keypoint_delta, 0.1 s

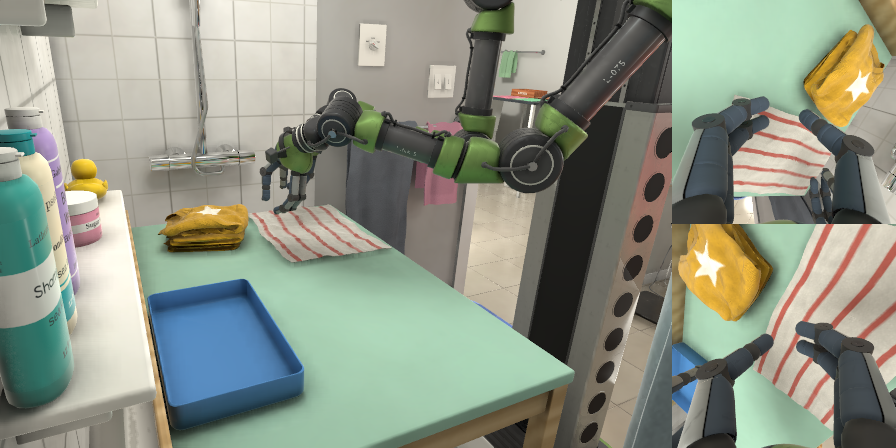R -108 310 1131, -39 91 -15, 50 34 79, 24, tips 0 -20 143, 12 21 145, -12 21 145. L -123 301 965, -38 92 10, -71 -36 61, 33, tips 0 26 146, 12 -24 147, -12 -24 146. Base. Camera 1238, 1 34 94, 100 -3 0

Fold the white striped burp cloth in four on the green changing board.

R545503481518507490517506512t500494502i500504501m500504501 L502501500510506502515503491t500500500i500499500m500499500 B500500500
